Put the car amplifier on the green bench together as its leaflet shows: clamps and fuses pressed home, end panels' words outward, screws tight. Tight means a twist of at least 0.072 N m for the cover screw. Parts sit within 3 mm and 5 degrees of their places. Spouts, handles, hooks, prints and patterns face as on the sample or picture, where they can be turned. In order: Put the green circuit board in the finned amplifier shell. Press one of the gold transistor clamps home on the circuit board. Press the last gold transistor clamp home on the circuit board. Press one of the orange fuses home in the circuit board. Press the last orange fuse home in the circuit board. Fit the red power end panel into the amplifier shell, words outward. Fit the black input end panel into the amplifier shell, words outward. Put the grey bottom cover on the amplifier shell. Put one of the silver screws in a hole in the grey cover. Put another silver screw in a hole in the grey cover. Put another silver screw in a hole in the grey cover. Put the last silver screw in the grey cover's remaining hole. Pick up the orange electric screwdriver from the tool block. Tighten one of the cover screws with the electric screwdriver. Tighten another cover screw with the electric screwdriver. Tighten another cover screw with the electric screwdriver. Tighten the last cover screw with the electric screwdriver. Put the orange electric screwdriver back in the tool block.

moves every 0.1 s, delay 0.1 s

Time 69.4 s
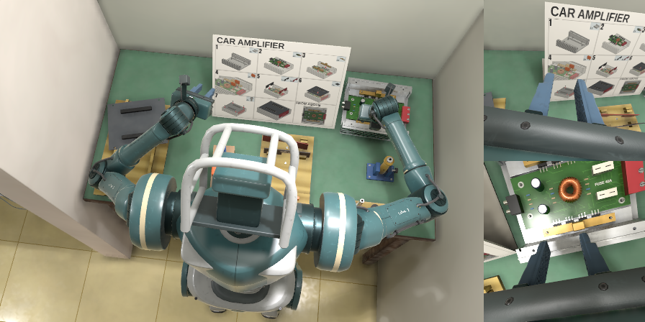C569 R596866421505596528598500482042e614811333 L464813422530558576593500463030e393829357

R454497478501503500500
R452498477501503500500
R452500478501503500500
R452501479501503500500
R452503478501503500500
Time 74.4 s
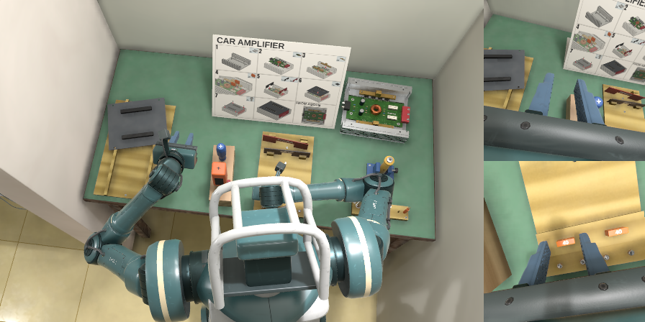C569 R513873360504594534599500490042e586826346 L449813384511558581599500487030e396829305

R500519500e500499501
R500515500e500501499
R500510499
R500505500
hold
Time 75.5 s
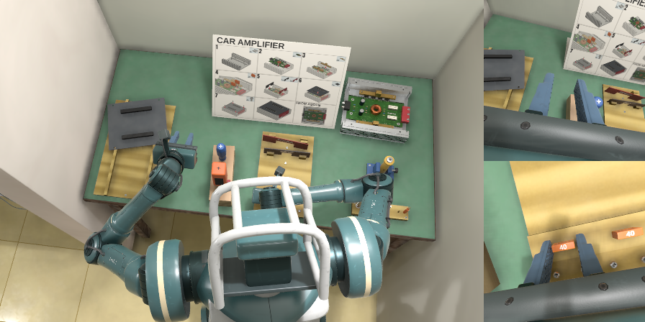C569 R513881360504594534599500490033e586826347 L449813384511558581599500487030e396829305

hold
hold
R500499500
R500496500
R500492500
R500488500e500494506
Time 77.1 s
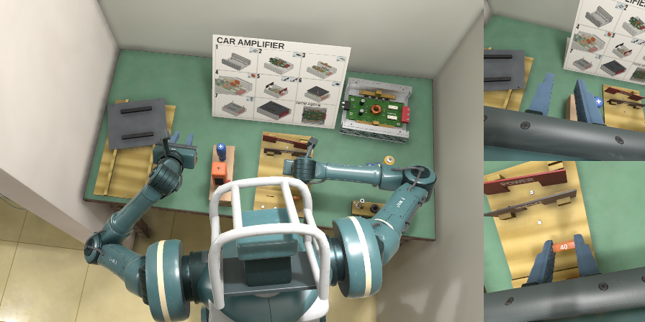C569 R539867379504594534599500488028e608808345 L449813384511558581599500487030e396829305

R544494531500501500500
R543495531
R544495532
R544496531
R544497531500501499500
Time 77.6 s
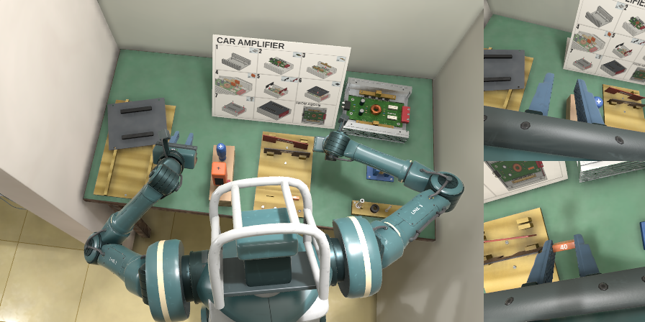C569 R560864395504594534599500487028e620799337 L449813384511558581599500487030e396829305

R543498531
R543498532501501500500
R544498532501501500500
R544499531
R543500530
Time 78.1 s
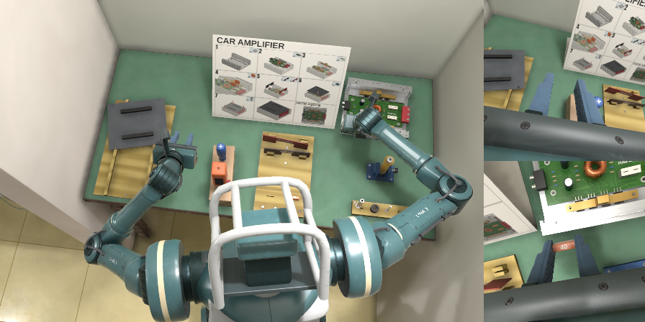C569 R585863415505594534599500486028e624795334 L449813384511558581599500487030e396829305

R543501531500501500500
R543501531
R542503530
R542504530500501499500
R538507527
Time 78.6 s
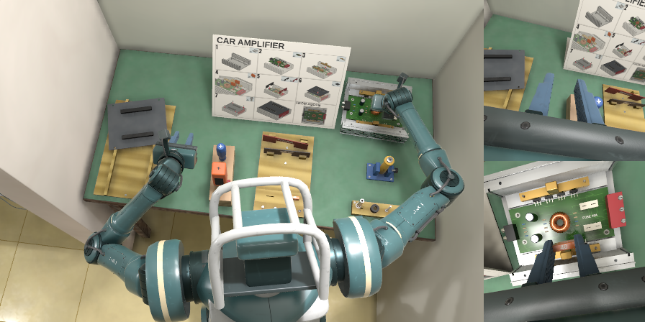C569 R608864432504594534599501485028e619796339 L449813384511558581599500487030e396829305

R531511522
R521515515
R512517509
R506516504
R502512501
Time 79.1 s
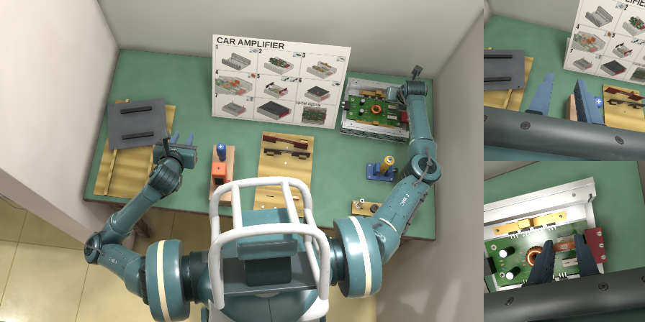C569 R621870441505594534599501484028e608800350 L449813384511558581599500487030e396829305

R500508500
hold
hold
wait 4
R500499500
hold
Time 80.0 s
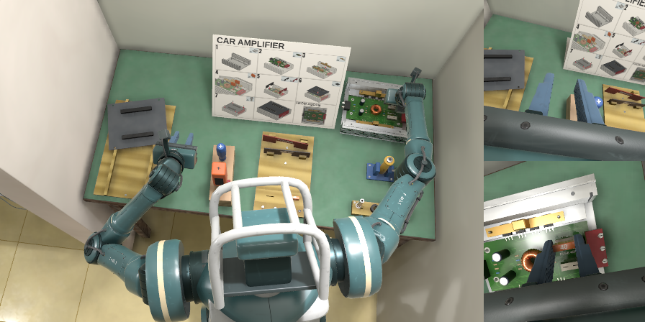C569 R621873441505594534599500484028e605802351 L449813384511558581599500487030e396829305

hold
hold
R500503501
R499506501
R499508500499501501500
R500508500
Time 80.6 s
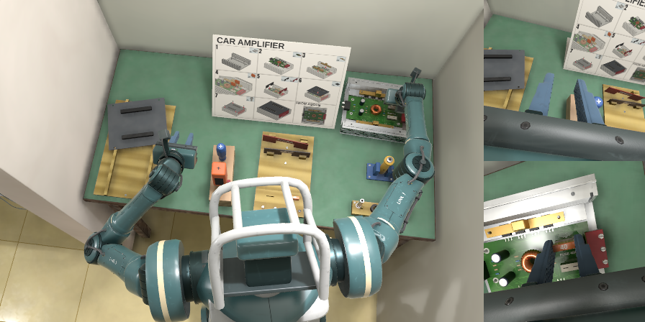C569 R621874442505594534599500484028e604802352 L449813384511558581599500487030e396829305

R500507500500500500500
R500506500
R500505500
hold
hold
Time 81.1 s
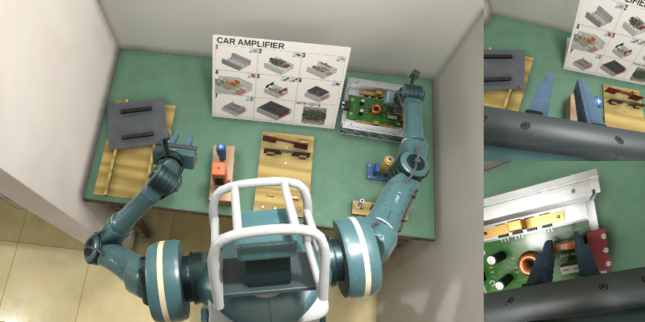C569 R621876442505594534599501483028e601803353 L449813384511557581599500487030e396829305

R500505500
R500506500
R500509501
R500512501
R500513502
R500514501
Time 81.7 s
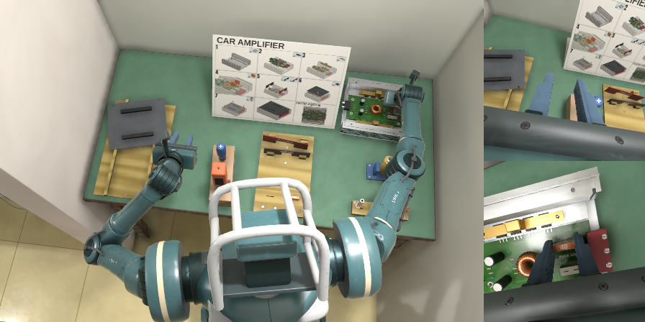C569 R621877442505594534599501483028e599804354 L449813384511557581599500487030e396829305

R499516501
R499518500
R499518499
hold
hold
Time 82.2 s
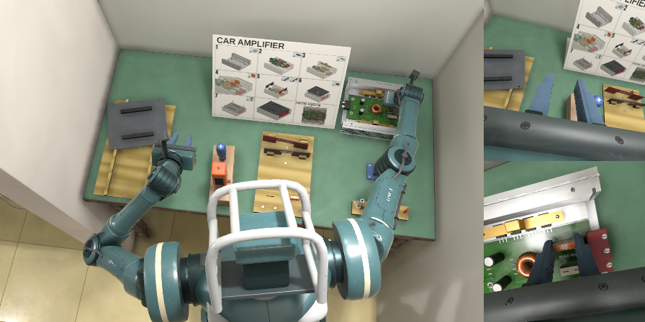C569 R621877442505594535599501483028e594804357 L449813383511557581599500487030e396829305

R499516499
R499513499
R499508499
R499503498
R499500498
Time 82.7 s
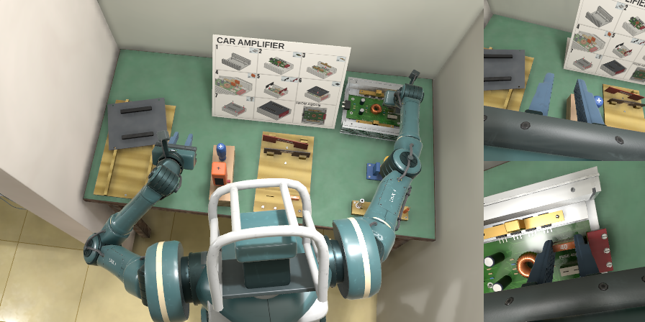C569 R621877442505594534599501483028e598804355 L449813384511557581599500487030e396829305

R499498498
R499497498
hold
hold
hold
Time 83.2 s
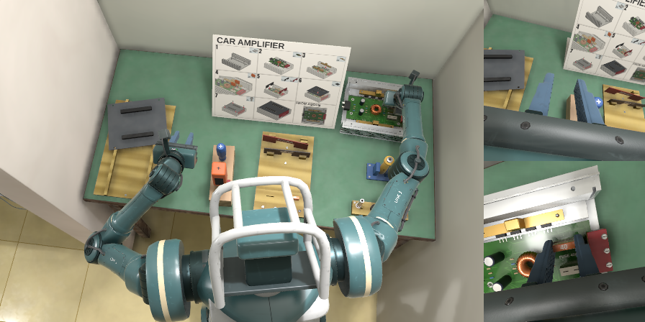C569 R621877442505594534599501483028e602804353 L449813385511558581599500487030e396829305

R500498500
R500499500
hold
R500500500500500500510
hold
hold
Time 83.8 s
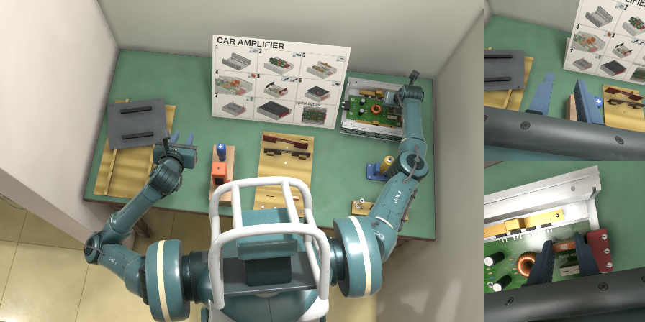C569 R621877442505594534599501483033e601804353 L449813384511558581599500487030e396829305

hold
hold
R500498500
R500495500
R500491500
R498488500
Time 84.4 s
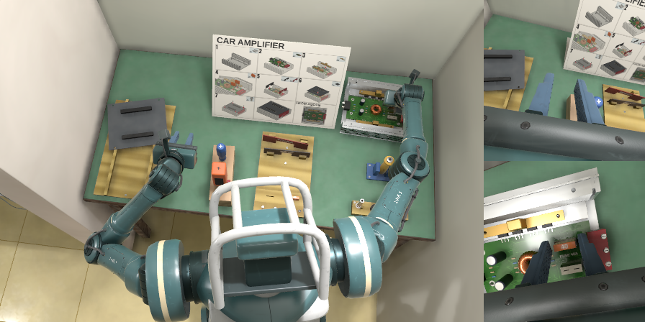C569 R621876442505594534599501483038e602803353 L449813384511558581599500487030e396829305

R491486498
R484486494500500500505
R473489490
R464492487500499500500
R456494484e515492488
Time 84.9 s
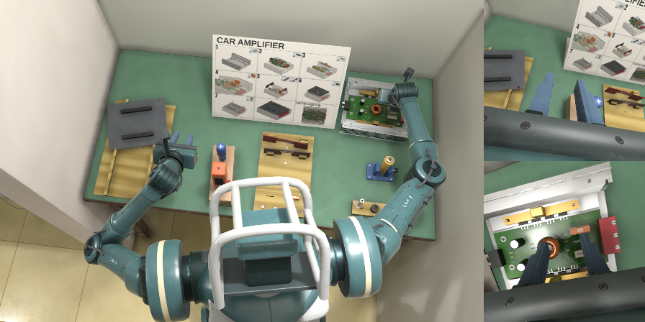C569 R614870439505594534599500483043e610800347 L449813384511558581599500487030e396829305

R453495483500499500500
R451495482
R450497479
R453498476500499501500
R455498472
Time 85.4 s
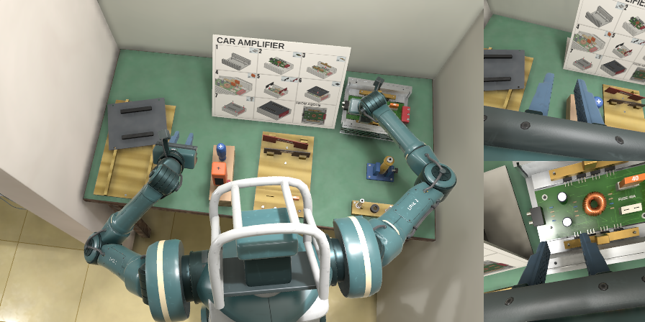C569 R587867427505594534599500485043e616798343 L449813384511558581599500487030e396829305

R458498469500499500500
R460499467500499500500
R461500466
R460501464499499501500
R461502464
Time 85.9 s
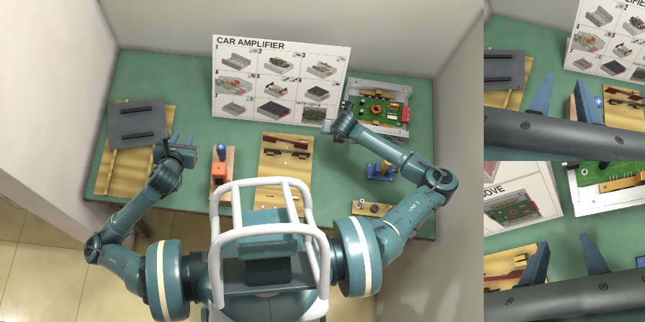C569 R565866409505594534599500486043e617799341 L449813384511558581599500487030e396829305

R462504463500499500500e494506504
R465504462500499500500
R468504459
R473506457499499500500
R475506454
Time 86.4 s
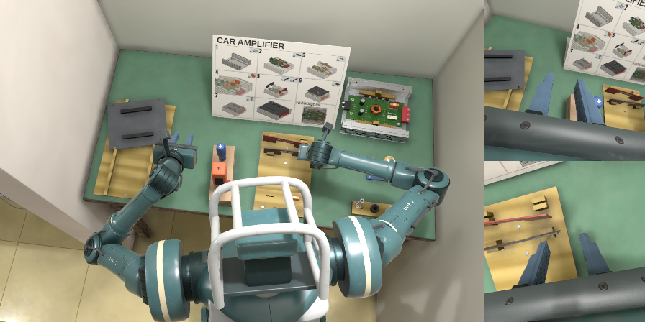C569 R547868387504594534599500488043e614803342 L449813384511558581599500487030e396829305

R477506453500499500500
R478506455
R480505459e488515503
R483504466e488513504
R488503475
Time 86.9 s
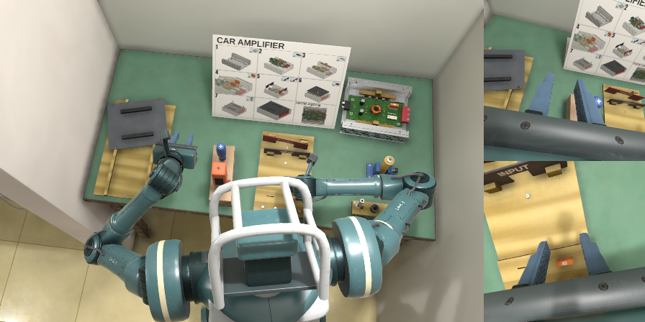C569 R536871364504594534599500489043e609811342 L449813384511558581599500487030e396829305

R493503484500499500500
R497501493
hold
R500500500
hold
R500501500
R500506500
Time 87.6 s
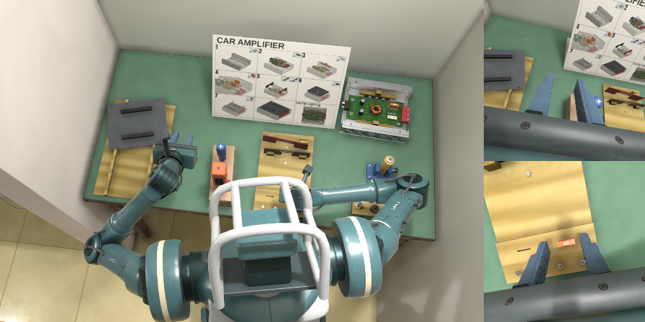C569 R533872358503594534599500490043e606815342 L449813384511558581599500487030e396829305

R500512499
R500517499
R499519499
R500516499
R500510500
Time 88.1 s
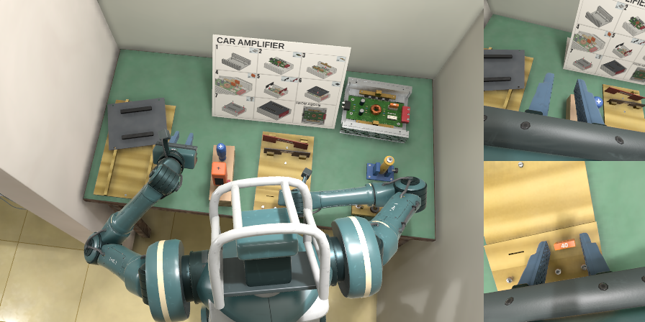C569 R533879357503594534599500490043e606817341 L449813384511558581599500487030e396829305

R500504500
hold
hold
R500500500
R500500500500500500460
R500500500500500500460
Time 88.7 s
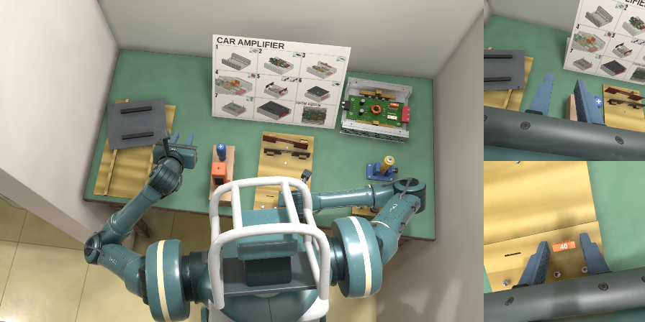C569 R533881357503594534599500490043e606818340 L449813384511558581599500487030e396829305

R500500500500500500460
hold
hold
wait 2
R500498500
R500494500
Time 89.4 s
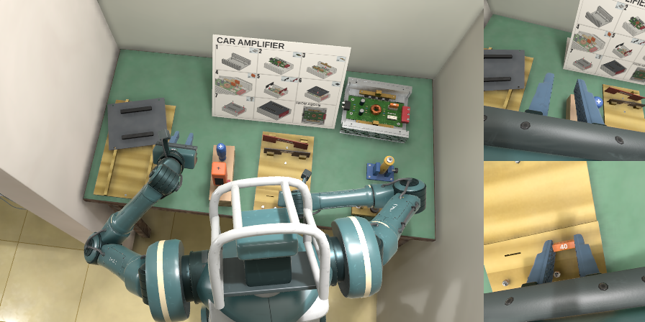C569 R533881357503594534599500490028e606818340 L449813384511558581599500487030e396829305

R500489501
R501486502
R504483507
R507482515
R513485526
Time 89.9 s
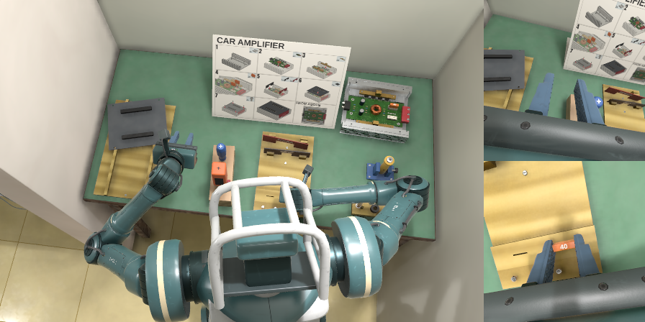C569 R534874359503594534600500490028e607816341 L449813384511558581599500487030e396829305

R518487536500501500500e513477503
R522489543
R524490547500501500500
R528491548
R531492547500501500500
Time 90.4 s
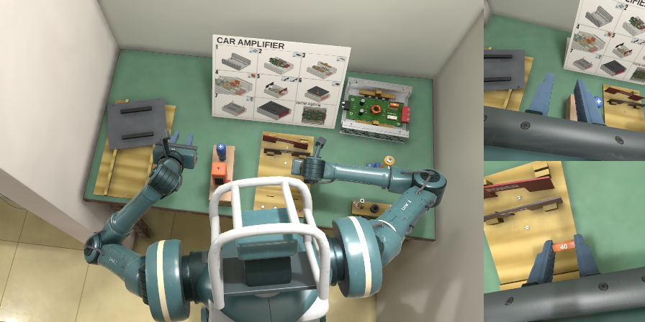C569 R544868381504594534599500489028e613805342 L449813384511558581599500487030e396829305

R534492544
R538493541500501500500
R541494538
R542495536501501500500
R544496535501501499500
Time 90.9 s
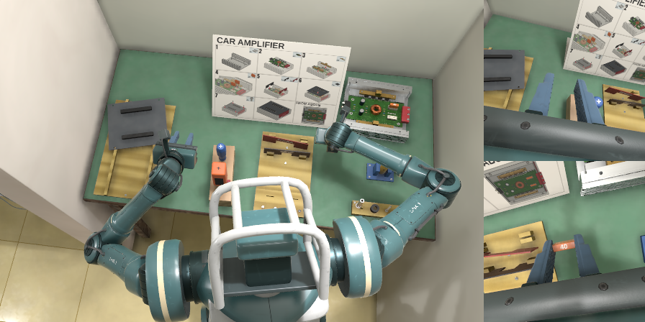C569 R561864402504594533599500487028e619798339 L449813384511558581599500487030e396829305

R544497534500501499500
R546498532
R548500528500501500500e502493500
R551501524
R552501519
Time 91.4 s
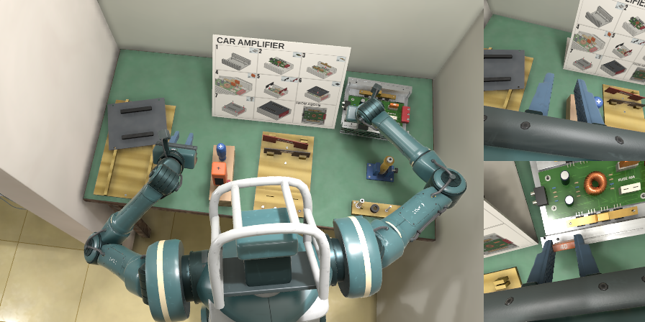C569 R588863421505594533599500485028e621795338 L449813384511558581599500487030e396829305

R553503516500501499500
R551504514
R544507512500501500500
R536512510
R523516507
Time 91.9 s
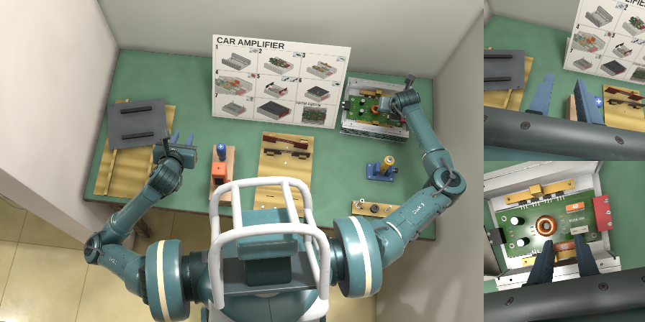C569 R614865430505594533599501484028e620795339 L449813384511558581599500487030e396829305

R513517503
R506514501
R502510500
hold
hold
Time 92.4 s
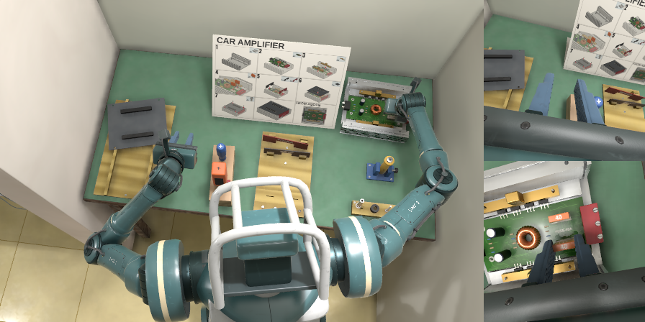C569 R619873432505594534599500484028e617799341 L449813384511558581599500487030e396829305

R500500500
hold
R500501500
R500502499
R500503499
R500505499
R499507499
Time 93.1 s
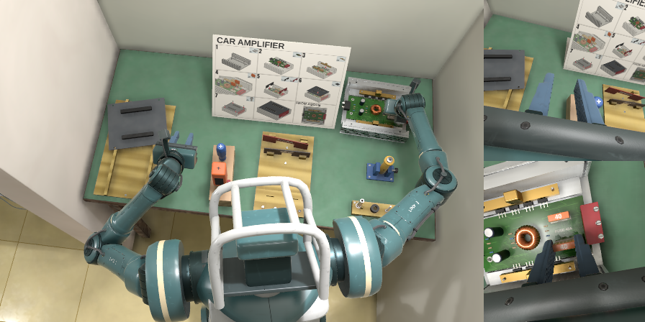C569 R619874432505594534599500484028e617799341 L449813384511558581599500487030e396829305

R499508499
R500507500
R500506500
R500505500
R500505500
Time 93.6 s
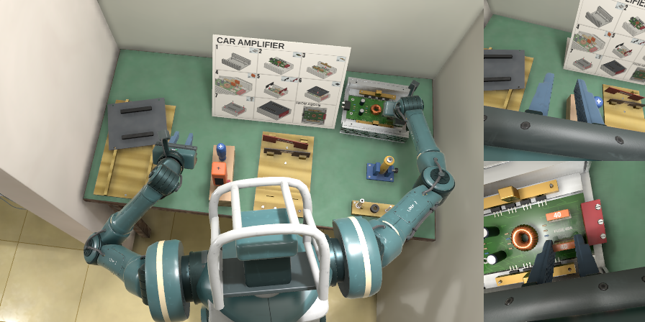C569 R619876431505594534599500484028e616800342 L449813384511557581599500487030e396829305

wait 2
R500505500
R500507500
R500510500
R500512501
R500514501
R500515501
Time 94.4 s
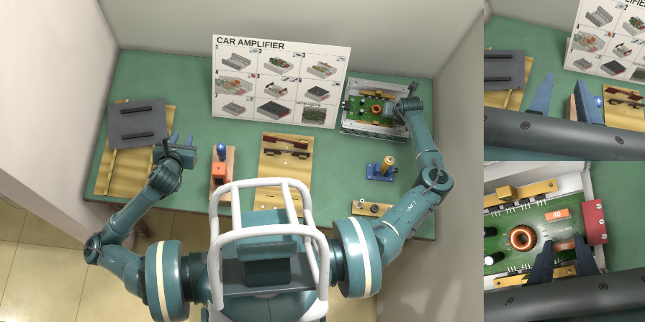C569 R619878432505594534599500484028e615801342 L449813384511557581599500487030e396829305

R500517501499500500500
R500518501
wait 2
R500516501
R500513500
R500508499
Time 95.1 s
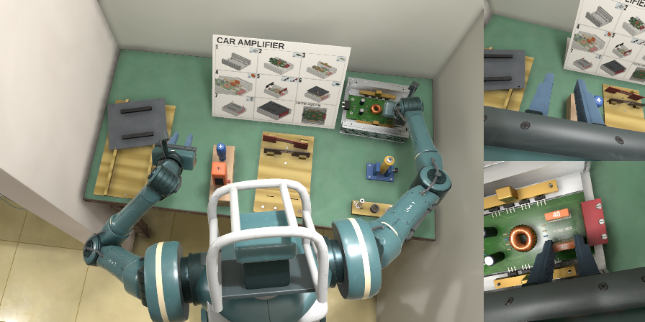C569 R619878432505594535599501483028e614802342 L449813383511557581599500487030e396829304

R500504499
R500501499
R499498498
hold
hold
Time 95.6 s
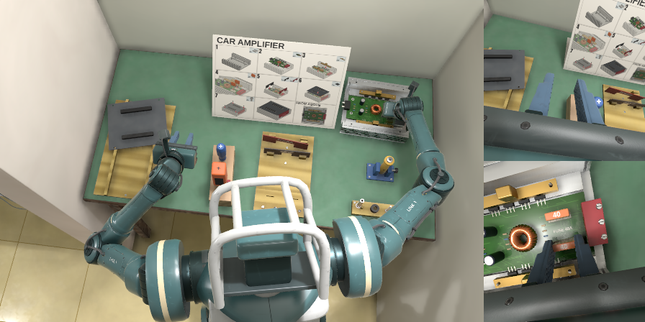C569 R619877431505594534599501483028e616801341 L449813384511558581599500487030e396829305

R500498500
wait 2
R500500500
R500502500
R500503500
R500504500
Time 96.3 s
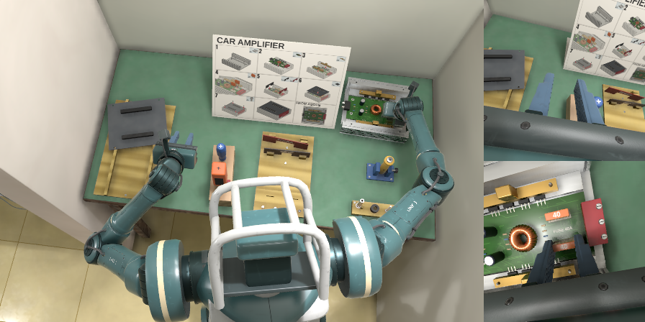C569 R619878431505594534599501483028e615801342 L449813384511558581599500487030e396829305

hold
R500503500
R500502500
R500501500500500500510
hold
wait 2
